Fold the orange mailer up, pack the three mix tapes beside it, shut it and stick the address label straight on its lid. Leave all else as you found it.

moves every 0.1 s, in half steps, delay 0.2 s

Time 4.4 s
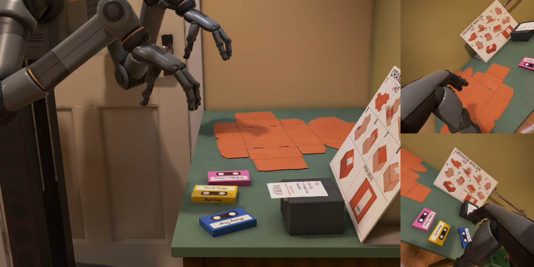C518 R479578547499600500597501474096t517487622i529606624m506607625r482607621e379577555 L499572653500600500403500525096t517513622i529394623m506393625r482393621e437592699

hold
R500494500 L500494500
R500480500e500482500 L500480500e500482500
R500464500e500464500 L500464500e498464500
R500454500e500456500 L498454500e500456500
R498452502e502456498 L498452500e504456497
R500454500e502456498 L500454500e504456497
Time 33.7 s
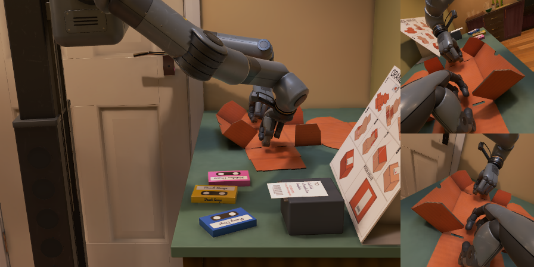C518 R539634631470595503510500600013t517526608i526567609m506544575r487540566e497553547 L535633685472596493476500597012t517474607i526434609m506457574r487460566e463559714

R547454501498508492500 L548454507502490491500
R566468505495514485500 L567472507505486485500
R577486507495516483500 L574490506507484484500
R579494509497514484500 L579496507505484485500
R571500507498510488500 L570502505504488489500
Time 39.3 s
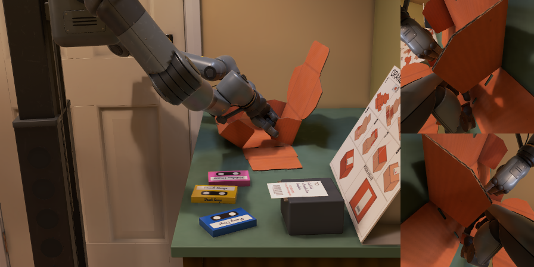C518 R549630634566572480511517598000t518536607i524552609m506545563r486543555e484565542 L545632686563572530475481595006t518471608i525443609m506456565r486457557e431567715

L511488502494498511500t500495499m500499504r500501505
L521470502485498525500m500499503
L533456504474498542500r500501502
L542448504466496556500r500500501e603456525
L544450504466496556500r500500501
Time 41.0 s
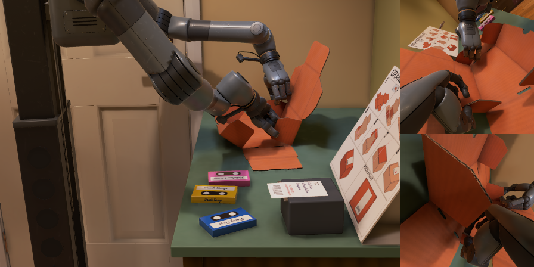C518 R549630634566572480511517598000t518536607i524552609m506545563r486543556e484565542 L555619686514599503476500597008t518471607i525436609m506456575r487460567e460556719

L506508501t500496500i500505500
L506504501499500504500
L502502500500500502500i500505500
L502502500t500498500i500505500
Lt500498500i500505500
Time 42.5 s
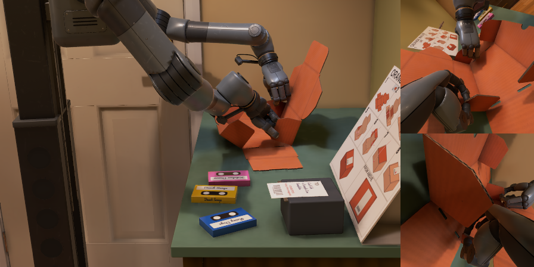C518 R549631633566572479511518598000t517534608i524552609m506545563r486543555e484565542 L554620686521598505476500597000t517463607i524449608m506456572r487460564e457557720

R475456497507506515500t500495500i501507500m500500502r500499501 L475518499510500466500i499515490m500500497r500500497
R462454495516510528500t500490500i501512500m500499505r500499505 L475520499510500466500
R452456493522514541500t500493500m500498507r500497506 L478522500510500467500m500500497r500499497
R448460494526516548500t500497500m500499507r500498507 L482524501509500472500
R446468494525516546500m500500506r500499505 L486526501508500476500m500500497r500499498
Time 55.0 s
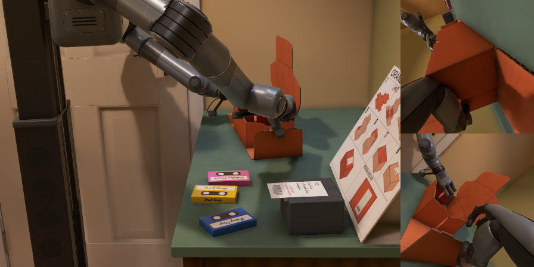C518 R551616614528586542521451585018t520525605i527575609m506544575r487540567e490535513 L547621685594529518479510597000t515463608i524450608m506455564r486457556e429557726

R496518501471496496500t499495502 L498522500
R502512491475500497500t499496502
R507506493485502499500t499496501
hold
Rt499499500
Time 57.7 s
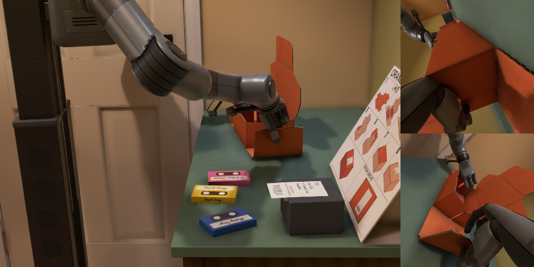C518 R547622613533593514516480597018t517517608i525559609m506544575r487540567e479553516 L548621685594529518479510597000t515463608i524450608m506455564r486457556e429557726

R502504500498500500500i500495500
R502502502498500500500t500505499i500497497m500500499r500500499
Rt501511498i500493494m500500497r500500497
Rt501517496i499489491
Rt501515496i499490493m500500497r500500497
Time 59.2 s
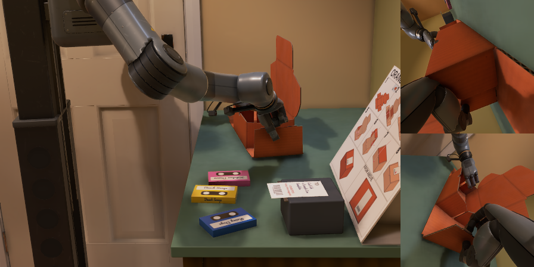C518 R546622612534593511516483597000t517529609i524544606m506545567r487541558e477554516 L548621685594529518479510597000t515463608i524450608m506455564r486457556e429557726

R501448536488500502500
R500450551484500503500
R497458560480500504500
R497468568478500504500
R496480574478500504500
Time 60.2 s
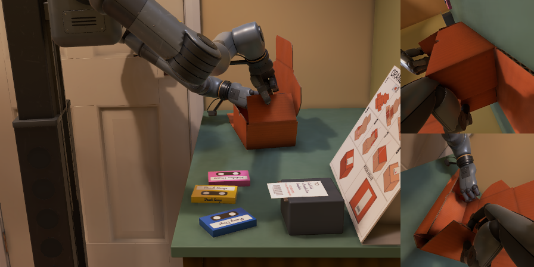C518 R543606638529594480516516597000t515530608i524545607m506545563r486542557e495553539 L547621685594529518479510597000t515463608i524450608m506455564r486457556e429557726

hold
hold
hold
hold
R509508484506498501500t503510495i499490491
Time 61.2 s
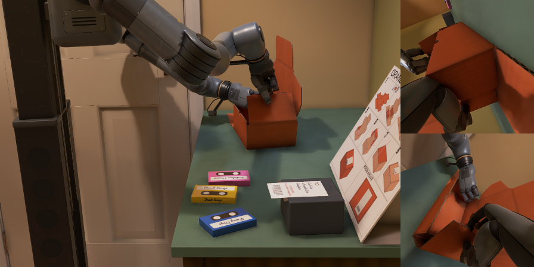C518 R544605635531594485515510598000t516529609i524546608m506545563r486542557e494553539 L547621685594529518479510597000t515463608i524450608m506455564r486457556e429557726

R521490431533506500500t500494500i501511501m500499503r500499503
R523472432537514503500t501491500i502519501m500498507r500498506
R514480418541520502500t502489502i502520501m500499508r500498506
R504498404540524498500t501485509i502521501m500500507r500499506
R493516402538522495500t500485514i501519508m500501505r500500504
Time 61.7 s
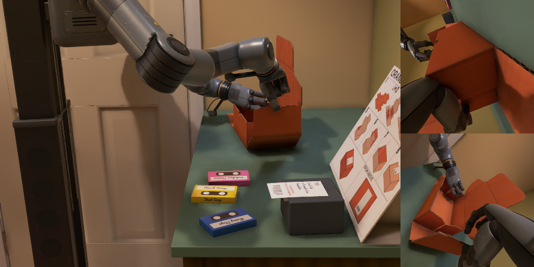C518 R548602616532594513522480595016t516520608i525561609m506543568r487541561e481552516 L548621685594529518479510597000t515463608i524450608m506455564r486457556e429557726

R487526411531520492500t500489512i501514509r500500503
R489526433521514494500t501496505m500500502
R494520456514510497500t500500499i500503502
R500512480t500503496
R503508495502502500500t500503495
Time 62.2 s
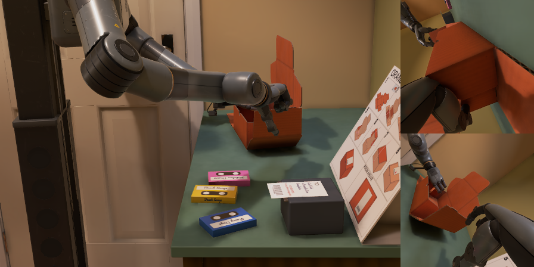C518 R545605593541585533536452580044t517504623i527584618m506544574r487540566e458549501 L548621685594529518479510597000t515463608i524450608m506455564r486457556e429557726

R504504501
hold
hold
Rt500498501i500503502m500500504r500500501
Rt500492505i501510506m500503520r500498513
Rt500485505i501515505m500524541r500511538
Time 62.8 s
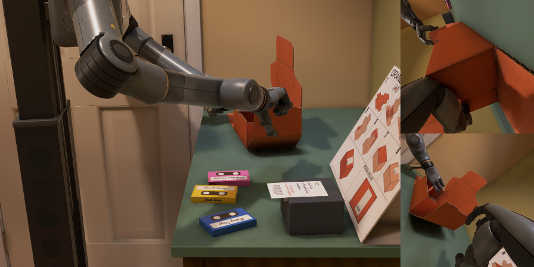C518 R545606592542584534537451579040t517507617i527585618m506544575r487540566e455549500 L548621685594529518479510597000t515463608i524450608m506455564r486457556e429557726

Rt500484503i501512503m500555543r497546552
Ri501510499m500553527r495564539
Rm500535508r495554515
Rt500497500m500517500r498523500
Ri500501500m500509499r499510498
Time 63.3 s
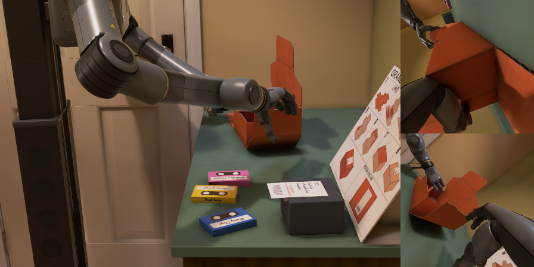C518 R545606592541585534537451579094t517489622i529604624m506595625r484590623e455549500 L548621685594529518479510597000t515463608i524450608m506455564r486457556e429557726

hold
R503508504502500500500t500510502i499489502m500495500r500498499
R504524509506498497500t500511502m500488500r501490500
R503546518513496493500m500488500r501489500
R503572526524494489500t500505500i500495500m500495500r501490500
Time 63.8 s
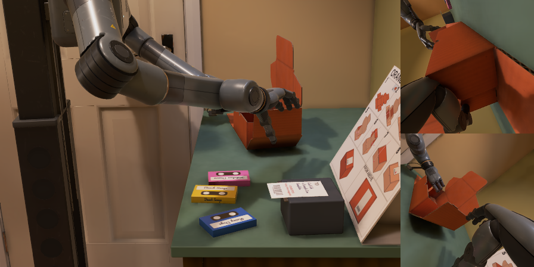C518 R545606592542584534537450579096t517489622i529603624m506605624r482605621e455549501 L548621685594529518479510597000t515463608i524450608m506455564r486457556e429557726

R501578538528490488500t500503500i500495500m500495500r500496500
R502550553524486489500t500504500m500497500r500497500
R500516565520484490500t500506500i500497500m500497500
R500500571518484490500t500500499i500499500r500499500
R500494571518484490500t500499500i500501500
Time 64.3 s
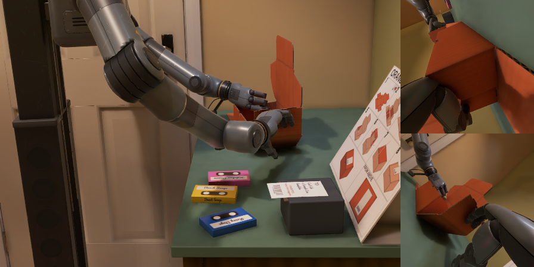C518 R545621603546570555523431568074t517501624i528591625m506592624r483592621e466553508 L548621685594529518479510597000t515463608i524450608m506455564r486457556e429557726

R501494569517486491500t500499500
R503496567510488490500
R504492562500488492500
R504488554493490493500
R503490548489494494500
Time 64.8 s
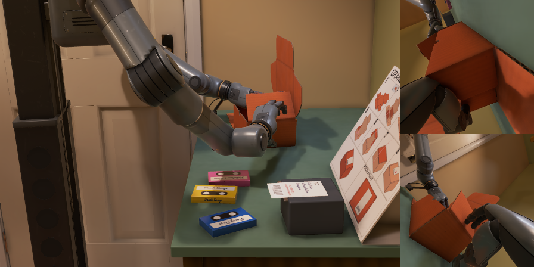C518 R544619620544557570508420560073t517502624i528591625m506591625r483592621e475559520 L548621685594529518479510597000t515463608i524450608m506455564r486457556e429557726

R503490546485496495500
R505488544483496497500
R504490540481496496500
R504500532475494495500
R504510522473494495500
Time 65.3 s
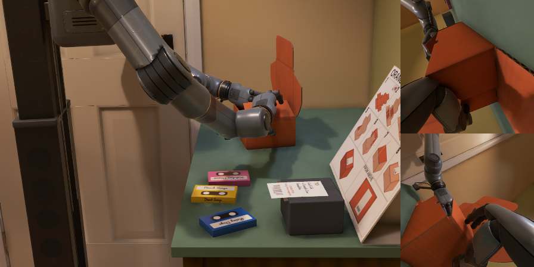C518 R544615635542563565499428570073t517502624i528592625m506591625r483592621e480559525 L548621685594529518479510597000t515463608i524450608m506455564r486457556e429557726

R505512515473496495500
R504512511479498496500
R503506507489498498500
hold
Ri500499500
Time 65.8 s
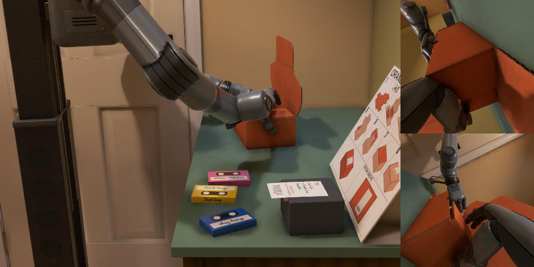C518 R545617639543574552493445583073t517502624i528592625m506591625r483592621e483558527 L548621685594529518479510597000t515463608i524450608m506455564r486457556e429557726

hold
R504508501496500501500i500501500m500496500r500496500
R506516499487498498500m500490500r501491500 L498520502
R507524497481496496500m500488500r501489500 L500518502
R507526495477496496500m500488500r501489500
R507524497477496496500t500503500i500498500m500498500r500496500 L500516502
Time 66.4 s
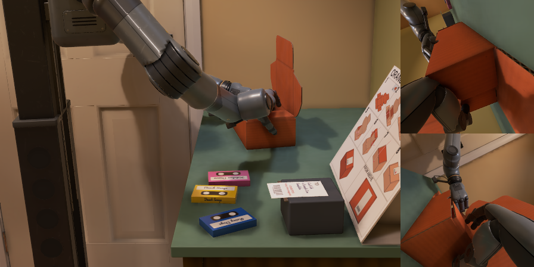C518 R545618639543576549492449586071t517502624i528593625m506587625r484588621e484557527 L548621685594529518479510597000t515463608i524450608m506455564r486457556e429557726

R506524499477498496500t500507500i500496500r500502500 L502514502
R504524499479500498500 L502512502
R502524500479500498500 L502510502
R504522499479500498500t500506500i500495500m500496499r500498500
R504518499484500499500m500495499r500496500 L502510502
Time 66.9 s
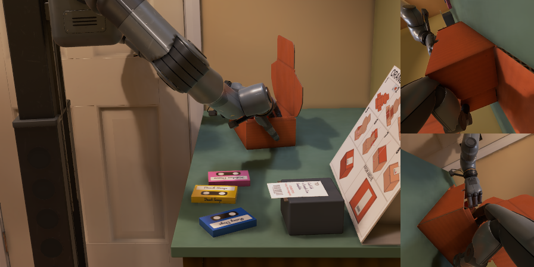C518 R546625637545583534488468594062t517508624i527590625m506582625r484581621e488555529 L548621685594529518479510597000t515463608i524450608m506455564r486457556e429557725

R502514498485500499500t500505500i500495500m500495500r500496500
R502512498485500499500t500504500i500496500m500495500r500495500
R502510500487500498500t500504500i500496500m500495500r500496500
R504508499489500498500t500505500i500496500m500495500r500496500
R502506500490500500500t500507499i500495500m500495500r500496500
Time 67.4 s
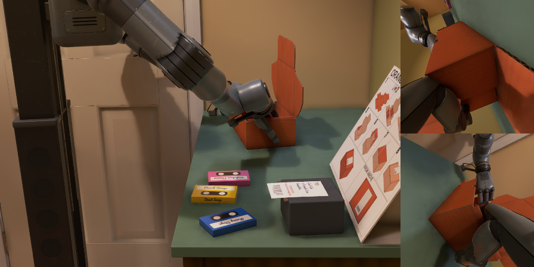C518 R546629636547586520488484598050t517514624i527584625m506577624r485577621e490554532 L548621685594529518479510597000t515463608i524450608m506455564r486457556e429557725

R502506498490500500500t500508499i500494500m500494500r500496500
R504506497492500500500t500508499i500494500m500493500r500496500
Rt500508499i500493499m500492499r500496500
Rt501508499i499493499m500492499r500495500
Rt501509498i499493499m500491498r500496500 L502510502
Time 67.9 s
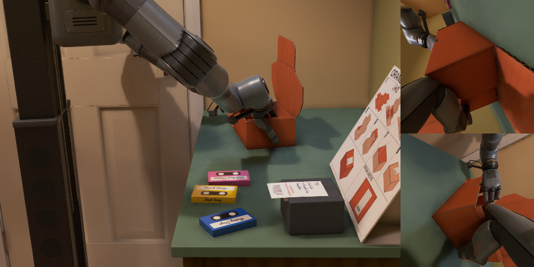C518 R546630636548587513487493599034t517524623i526577625m506572625r485571621e492553533 L548621685594529518479510597000t515463608i524450608m506455564r486457556e429557725

Rt501510498i499493499m500491498r500496500
Rt501511497i499493499m500491498
Rt501512497i499493499m500490498r500497500
Rt502513497i499493499r500496499
Rt502514496i499492498m500489497
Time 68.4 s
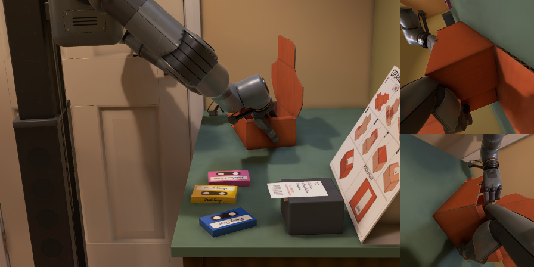C518 R546630635548587512487493599026t517528622i526571624m506568625r486565622e492553534 L548621685594529518479510597000t515463608i524450608m506455564r486457556e429557725

Rt502516496i499492499m500489497r500496499
Rt502517495i499491498m500489496
Rt503518495m500488496
R504502497504500501500t503520494i499491498m500488496r500496499
R503502495511500502500
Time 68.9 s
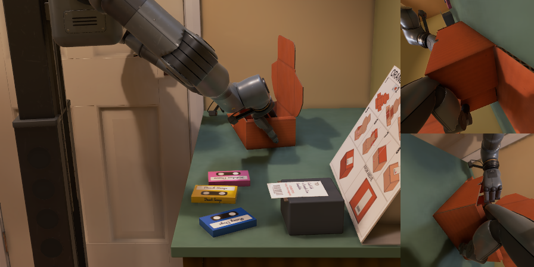C518 R546630635548587512487493599023t517529622i526569624m506566626r486564621e492553534 L548621685594529518479510597000t515463608i524450608m506455564r486457556e429557725

R503502495513500502500t503522493i499489497m500486495
R503502495515502501500
R503502495515502501500t504523492i499488497m500485494r500494498
R505502493515500503500
R505502493515500503500t505524492m500484494r500492497
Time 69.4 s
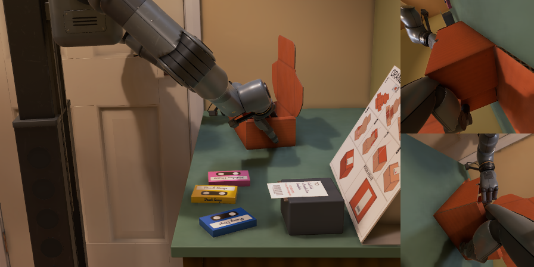C518 R546630635547587518487487598020t516531622i525567624m506566626r486564622e491554532 L548621685594529518479510597000t515463608i524450608m506455564r486457556e429557725

R505504493515502501500
R505504493512502500500t506525491i499488496m500484493
hold
hold
R505508495
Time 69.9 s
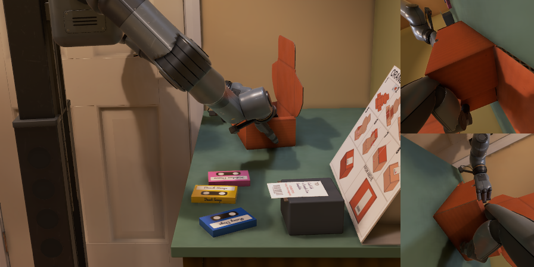C518 R546630634545584529488474596018t515532622i525566624m506566627r486566622e489555530 L548621685594529518479510597000t515463608i524450608m506455564r486457556e429557725

R505510495500502498500
R505512495499502496500
R505514495499502494500
R505516495
R505518493499502496500t507524491i499490497m500483492
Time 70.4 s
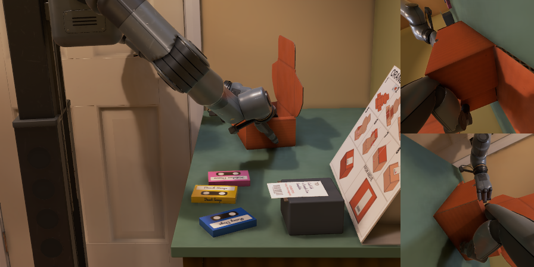C518 R546630634546584528488475596017t515532622i525565624m506565626r486565622e488555530 L548621685594529518479510597000t515463608i524450608m506455564r486457556e429557725

R503520493499502494500
R503522493499502494500
Rt504524490i499487495m500486494r501494498
hold
hold
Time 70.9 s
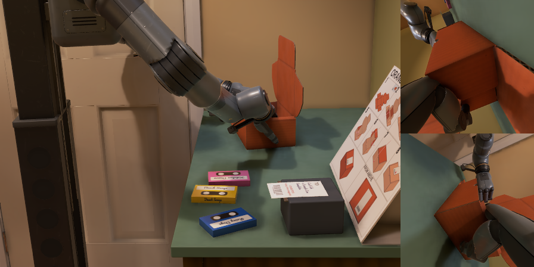C518 R546630634549584525488478597017t516532622i525565624m506565626r486565622e487557530 L548621685594529518479510597000t515463608i524450608m506455564r486457556e430557725

R504518497497500494500t504520493i499490497m500488495
R504516501489500496500t502509498i500496499m500495498r500498499
R503510507484498499500t500499500i500501500m500501500r500501500
R502506512480498500500t500499500i500501500r500502500
R503502514480500500500t500499500i500501500m500502500r500503500e514494520
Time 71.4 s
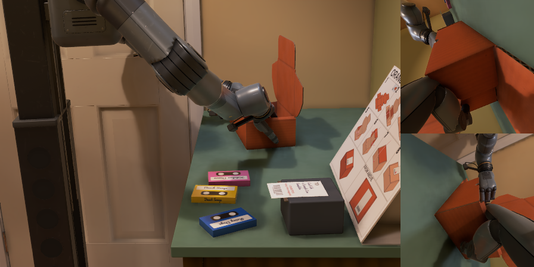C518 R546631634549585520488484598017t515532622i525565623m506565626r486565621e487557531 L548621685594529518479510597000t515463608i524450608m506455564r486457556e430557725

R502498512486500501500t500499500i500501500m500502500r500503500e511496516
Rt500498500i500504500m500505500r500505500
R501498506t501494500i501509501m500508499r499508500
Rt501493501i501510501m500506499r499506500
R500500502498500500500t502493501i501508501m500503499
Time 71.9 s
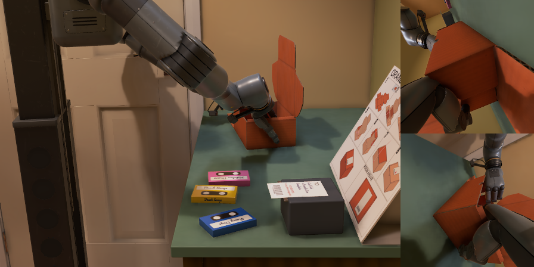C518 R546631636548587509487496599029t515525623i526571624m506570626r485570622e492554534 L548621685594529518479510597000t515463608i524450608m506455564r486457556e429557725

Rt501497500i500505500r500500499
Rt501500500
Rt500501500i500498500m500499499
Ri500495500
Ri499494500m500498499
R500502500i500495500
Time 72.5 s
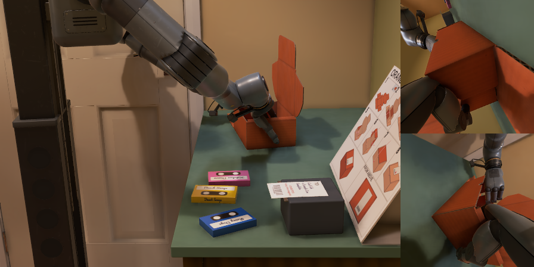C518 R546630636548587509487497599042t517519623i527581625m506575625r485574621e492554535 L548621685594529518479510597000t515463608i524450608m506455564r486457556e429557725

Ri500495500
Rm500500501
Ri500496499
hold
Rt500502500i500498500m500498500r500498500
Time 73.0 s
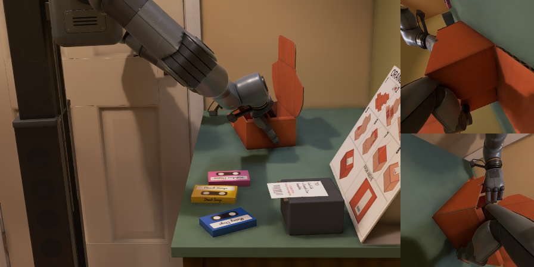C518 R546630636548587509487497599038t517519623i526575625m506573624r485574621e492554535 L548621685594529518479510597000t515463608i524450608m506455564r486457556e429557725

R502502498502500500500t500504500i500500501m500494500r500496500
Rt500504500i500501500r500496500
R502502498502500502500t500504500m500494500r500496500
R504500497504500501500t500504500m500500499r500496500
Rt500504500r500496500
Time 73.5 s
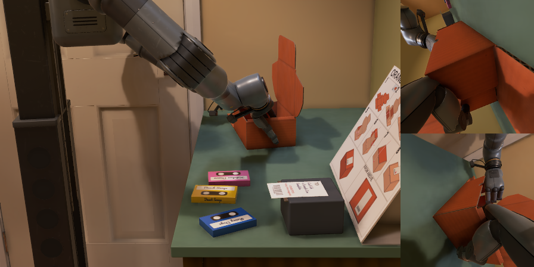C518 R546630636548587510487496599033t517522623i526574625m506570625r485571621e491554534 L548621685594529518479510597000t515463608i524450608m506455564r486457556e429557725

R501502496502500502500t500504500r500496500
R501502496507500503500t500499500r500499500
R503502495513500502500t501509498i500494499m500496499r500499500
R503502493515500501500t502520494i499488498m500493498r500498499
R503502493513500502500t503529489i499484496m500490497r500496499
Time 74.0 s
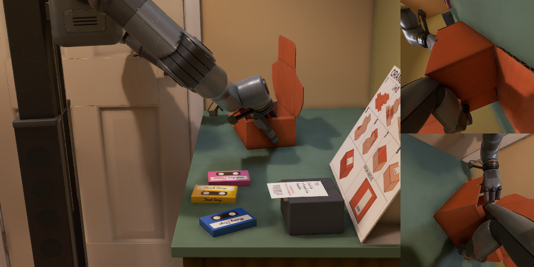C518 R546630635547587513487492599030t517526624i526575624m506571625r486566621e491554533 L548621685594529518479510597000t515463608i524450608m506455564r486457556e429557725

R502500498513500502500t503524490i499487497m500491497r500495498
R502500500515500501500t503523491i499487497m500490497r500494498
R502500498516500501500i499489497
R501502494515500501500t504524491
R503502495511500502500t504525490i499492497
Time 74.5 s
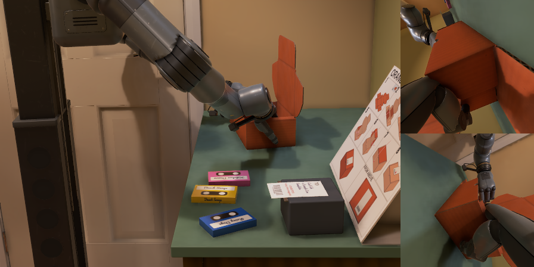C518 R546631634546586522488481597017t517533622i525567623m506567624r486566621e489555531 L548621685594529518479510597000t515463608i524450608m506455564r486457556e429557725

hold
Ri500493498
hold
hold
R502504498501500496500
